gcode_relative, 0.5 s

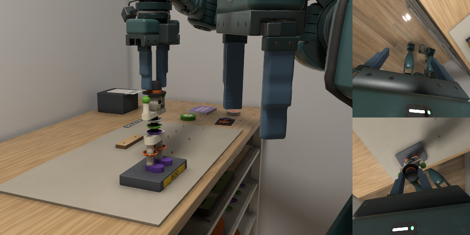R 412 -210 1056, 0 0 -100, -68 -73 -1, 36. L 348 182 1084, 0 0 -100, 0 -100 0, 110. Base. Camera 471 535 1165, -13 -96 -24, -99 14 0

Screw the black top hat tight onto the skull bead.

T1 G91 G1 X-0.2 Y0.0 Z-0.2 A-0.1 B-0.1 C45.8 S35.5
